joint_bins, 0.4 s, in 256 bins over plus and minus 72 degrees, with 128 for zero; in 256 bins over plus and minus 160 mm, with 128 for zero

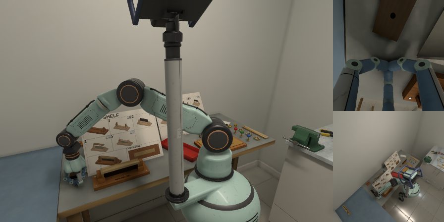R joints -62 55 74 -6 49 169, 278 547 5, -1 0 -100, -23 -97 0, 0, tips 0 -7 133, 6 4 133, -7 4 134. Torso joints 305. Base. Camera -524 469 634, 84 -41 -35, -44 -90 0

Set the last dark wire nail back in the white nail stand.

128 125 128 128 131 128 0 128 128 128 128 128 128 128 128 128 128 128 128 128
